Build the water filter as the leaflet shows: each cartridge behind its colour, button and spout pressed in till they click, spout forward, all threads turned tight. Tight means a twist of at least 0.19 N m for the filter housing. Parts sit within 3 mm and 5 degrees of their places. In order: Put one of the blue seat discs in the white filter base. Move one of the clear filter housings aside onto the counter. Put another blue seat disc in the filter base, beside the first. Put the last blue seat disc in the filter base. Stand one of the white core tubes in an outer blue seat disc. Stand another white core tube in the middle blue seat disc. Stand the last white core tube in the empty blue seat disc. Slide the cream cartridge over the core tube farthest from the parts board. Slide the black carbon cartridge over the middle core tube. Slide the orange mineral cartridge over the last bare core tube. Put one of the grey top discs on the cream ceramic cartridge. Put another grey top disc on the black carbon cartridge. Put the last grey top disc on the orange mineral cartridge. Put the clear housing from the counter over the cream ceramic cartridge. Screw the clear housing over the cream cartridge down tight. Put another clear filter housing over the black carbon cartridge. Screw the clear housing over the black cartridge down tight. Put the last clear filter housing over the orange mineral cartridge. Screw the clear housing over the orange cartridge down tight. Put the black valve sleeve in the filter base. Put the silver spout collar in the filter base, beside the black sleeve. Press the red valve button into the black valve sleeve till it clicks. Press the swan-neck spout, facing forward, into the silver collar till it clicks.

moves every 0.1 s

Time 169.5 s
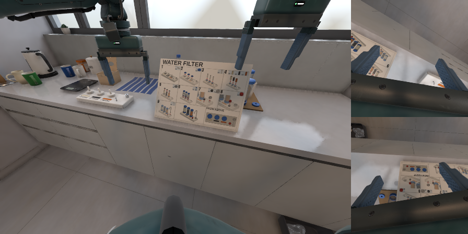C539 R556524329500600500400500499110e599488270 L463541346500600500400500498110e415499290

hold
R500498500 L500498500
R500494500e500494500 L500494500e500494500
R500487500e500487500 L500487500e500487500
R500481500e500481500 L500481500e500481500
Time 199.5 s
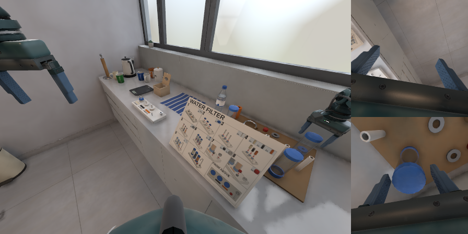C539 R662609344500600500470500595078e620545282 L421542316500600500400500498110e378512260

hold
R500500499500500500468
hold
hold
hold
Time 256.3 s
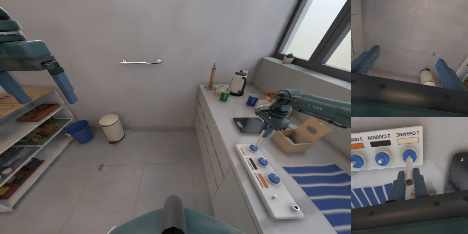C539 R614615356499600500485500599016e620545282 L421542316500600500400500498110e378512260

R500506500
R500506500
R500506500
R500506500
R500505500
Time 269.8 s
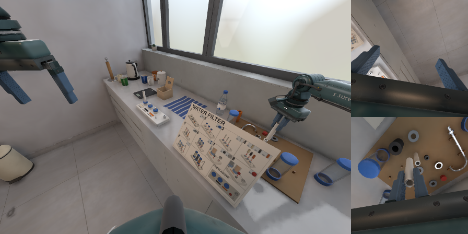C539 R618598351500600501482499598016e625540275 L420542316499600500400499498110e378512261

B527519536
R497501503 B537527549
B544533559
B548536564
B549537565
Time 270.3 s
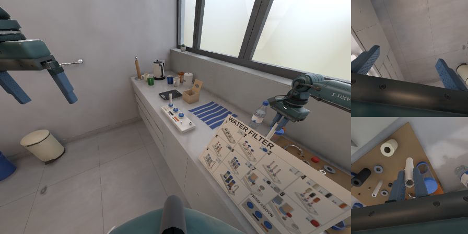C539 R618598351500600500481500598016e627540270 L421542316500600500400500498110e381512260

B547536563
B542532557
B535526548
B526519536
B515510520
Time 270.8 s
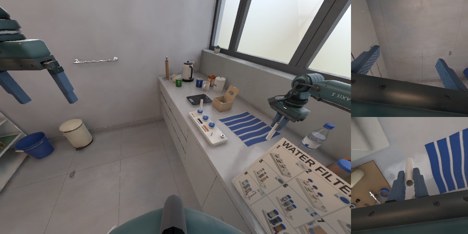C540 R619598351501600500482500598016e626540274 L421542316500600500400500499110e380512260

B508504508
B511501504
B524503508
B540506514
B552508519
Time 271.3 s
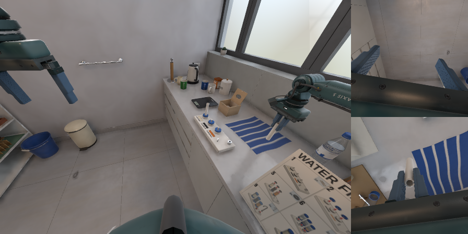C539 R618598351500600501482499598016e625540273 L421542316500600500400500498110e379512259

R499501502499500500500 B560509522
B563510523
B563510523
R499500501 B557509521
B549508518
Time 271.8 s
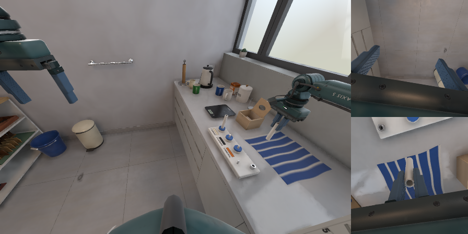C540 R618598351500600500482500598016e625540272 L421542316500600500400500498110e379512258

B538506514
B524504510
B510502504
hold
hold
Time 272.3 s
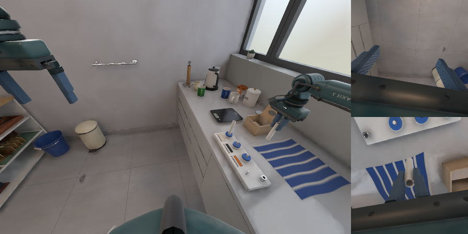C539 R619598351500600500482500598016e624540277 L421542316500600500400500498110e378512260

hold
hold
hold
hold
hold
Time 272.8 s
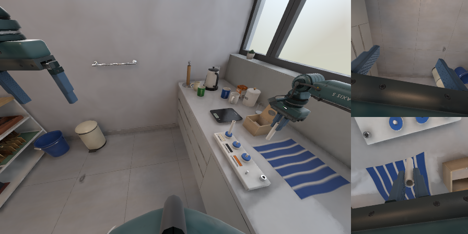C539 R618598351500600500482500598016e624540276 L421542316500600500400500498110e378512260

R495502502
R488505505
R476509509
R466513513
R457517516
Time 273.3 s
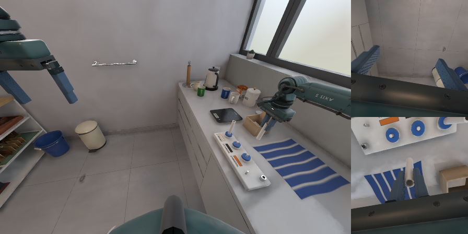C539 R607602355500600500482500598016e621541281 L421542316500600500400500498110e378512260

R454520518500499500500
R459521516
R467520512
R479517508
R489512504
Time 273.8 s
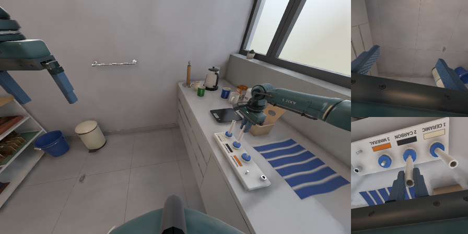C539 R591612362500600500481500598016e613545291 L421542316500600500400500498110e378512260

R496506501
R499502500
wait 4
R500499499
hold
hold
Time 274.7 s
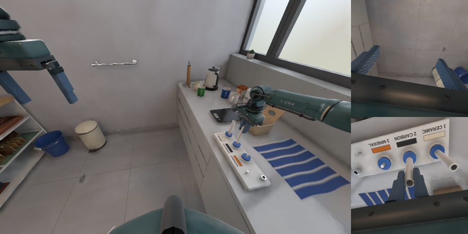C539 R590613362500600500481500598016e612545291 L421542316500600500400500498110e378512260

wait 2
R501501500
R502502500
R502503500
R502503500501500500500
R502504500
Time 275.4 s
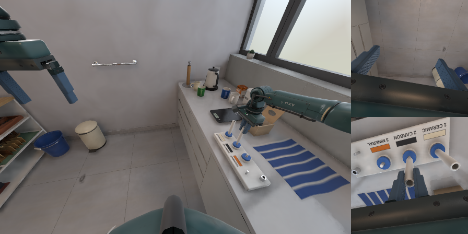C539 R591614362500600500481500598016e613546291 L421542316500600500400500498110e378512260

R502505499
R502506499
R501506500
R500506500
R500506500
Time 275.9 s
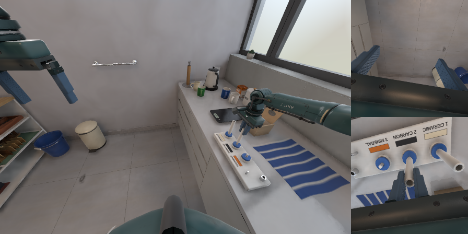C539 R591617362500600501481499598016e613547291 L421542316500600500400500498110e378512260

R500507500
R500507500
R500506500
R500506500
R500505500
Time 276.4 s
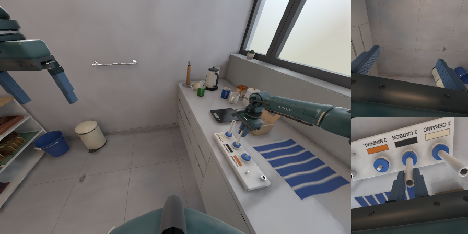C539 R591620362500600501481499598016e612548291 L421542316500600500400500498110e378512260

R501504500
R501503500
hold
R500502500500500500500
hold
hold
R500500500
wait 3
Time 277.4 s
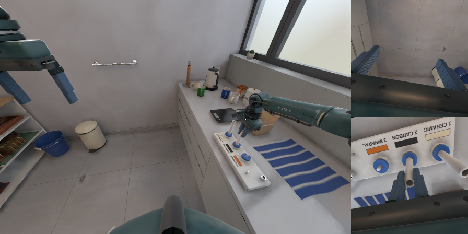C539 R591621362500600500481499598016e612549291 L421542316500600500400500498110e378512260

R500500500500500500515
hold
hold
hold
R500498500
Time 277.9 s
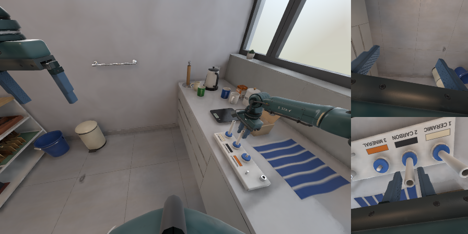C539 R591621362500600500481500598031e612549291 L421542316500600500400500498110e378512260

R500494500
R501485500
R503472498500501500500
R509462496500502498500
R518461491500504496500
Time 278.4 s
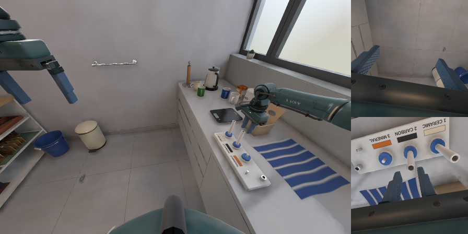C539 R594608360502600501483500598031e614544289 L421542316500600500400500498110e378512260

R529468485501507494507
R540481479501509493500
R548492475500511491500
R552499473499512490500
R553503472499512490500
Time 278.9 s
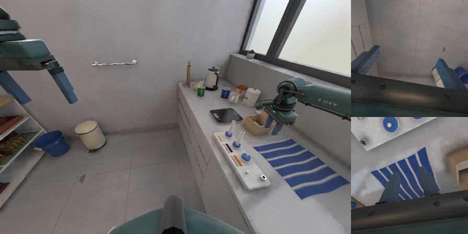C539 R617601349516599500501500600038e624541277 L421542316500600500400500499110e378512260

R554505471499512490500
R554504471499512489500
R554504471498512489500
R551504473498512490500
R546504474498511491500e506500484
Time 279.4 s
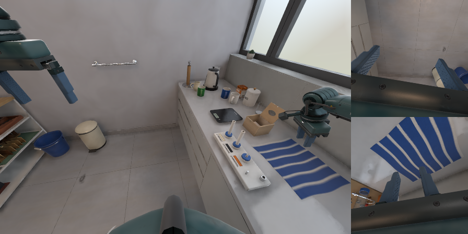C539 R644603334533594492522500597038e630542265 L421542316500600500400500498110e378512260

R538502479498509492500e504497488
R526501486499506494500e503499492
R515501492
R506501496500501499500
hold
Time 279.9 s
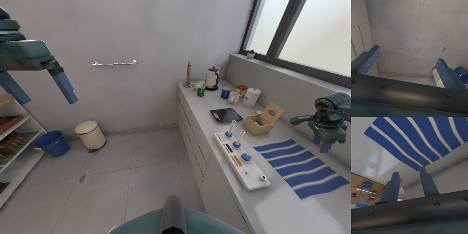C539 R654604328538592488530500596038e632542261 L421542316500600500400500498110e378512260

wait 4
R500500501
hold
hold
hold
B500500498
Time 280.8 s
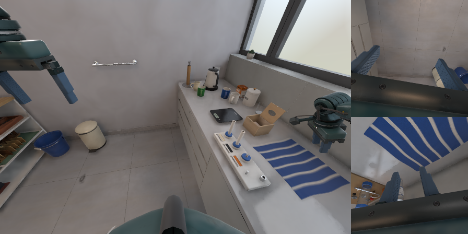C539 R654604329538592488530500596038e632542261 L421542316500600500400500498110e378512260

B499500491
B498499479
B496498465
B495497453
B494497442
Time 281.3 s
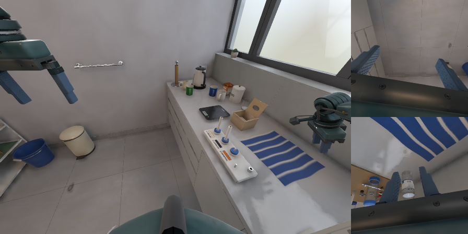C539 R654604329538592488530500596038e631542264 L421542316500600500400500499110e377512258

B493497434
B492497427
B492497422
B492497420
B492496420
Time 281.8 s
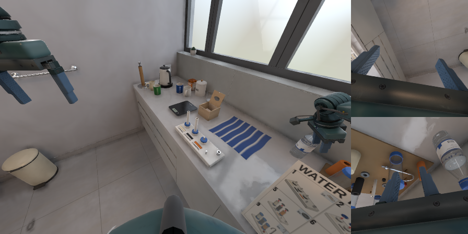C539 R654604329538592488530500596038e630542265 L421542316500600500400500499110e377512257

B492496422
B492497426
B493497432
B494497441
B495498451
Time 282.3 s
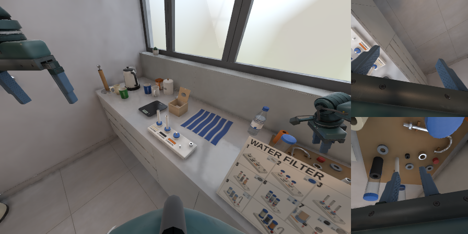C539 R654604329538592488529500596038e631542263 L421542316500600500400500498110e377512258

B496499463
B498499475
B499499488
hold
hold
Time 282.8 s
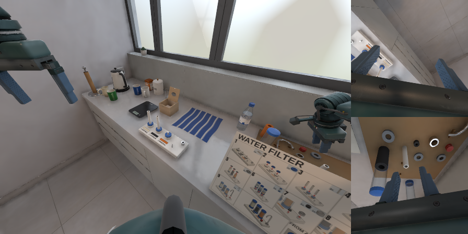C539 R653604329538592488529500596038e632542261 L421542316500600500400500498110e378512260

hold
hold
hold
R505503497500501499500
R511506493499503498500
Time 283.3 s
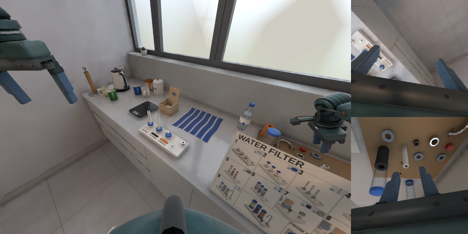C539 R655605328539591488530500595038e632542261 L421542316500600500400500498110e378512260

R522512487498505496500
R530517482498507495500
R532521480498507495500
R528522482498507495500
R519518488499505496500
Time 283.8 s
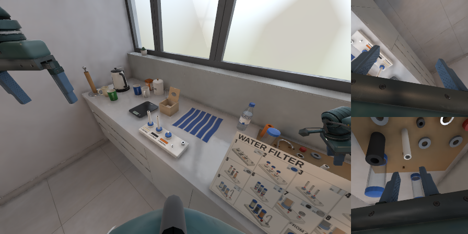C539 R669615319544587479542500591038e632545259 L421542316500600500400500498110e378512260

R510512494
R504506498500500499500
hold
hold
hold
R500503501
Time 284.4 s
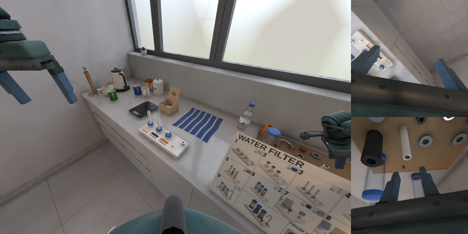C539 R670617318545587479542500591038e632546260 L421542316500600500400500498110e378512260

R500507501
R500513500
R500518500
R500522500
R500523500
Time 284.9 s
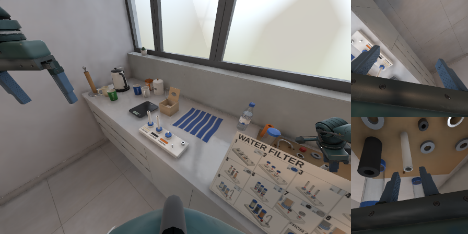C539 R671625319545587479542500591038e631548262 L421542316500600500400500498110e378512260

R500521500
R500516500
R500509500
R500505500
R500502500
